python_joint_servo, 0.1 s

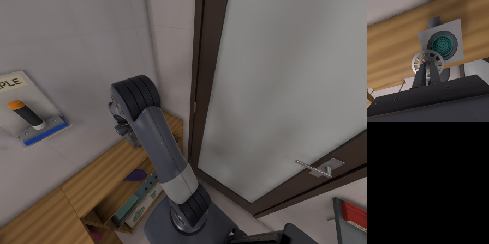R joints 2 38 80 0 61 -10, 546 -18 120, 0 0 -100, 14 -99 0, 12. Torso joints 531. Base. Camera -1 95 700, 50 -51 -70, -71 -70 0
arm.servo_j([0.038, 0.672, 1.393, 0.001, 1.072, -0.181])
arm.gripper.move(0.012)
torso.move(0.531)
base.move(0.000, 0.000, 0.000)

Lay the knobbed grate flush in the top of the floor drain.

arm.servo_j([0.100, 0.726, 1.292, -0.003, 1.117, -0.239])
arm.gripper.move(0.000)
